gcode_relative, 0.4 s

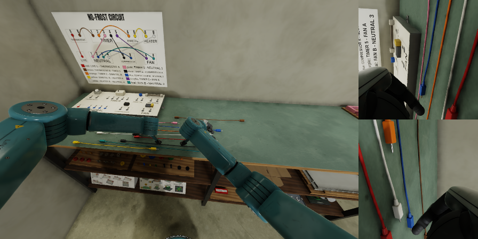R 576 -126 49, 2 -71 -71, 100 4 0, 13, tips 15 27 125, 15 66 126, 6 44 74. L 563 284 50, -2 71 -71, -100 -3 0, 12, tips 15 -27 124, 15 -66 125, 7 -44 74. Base. Camera 146 8 524, 74 7 -66, 10 -100 0

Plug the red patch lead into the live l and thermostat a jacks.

T1 G91 G1 X-3.7 Y-3.7 Z-32.1 A0.0 B0.0 C0.2 S8.9
T1 M100 (thumb) 0.1 1.2 0.0
T1 M100 (index) 0.1 -0.1 0.1
T1 M100 (middle) 0.1 -0.1 -0.9
T2 G91 G1 X-3.3 Y-1.5 Z-32.3 A-0.1 B0.0 C-0.5 S1.2
T2 M100 (thumb) 0.6 -4.0 -0.3
T2 M100 (index) 0.6 1.9 0.1
T2 M100 (middle) 0.1 0.6 -1.4
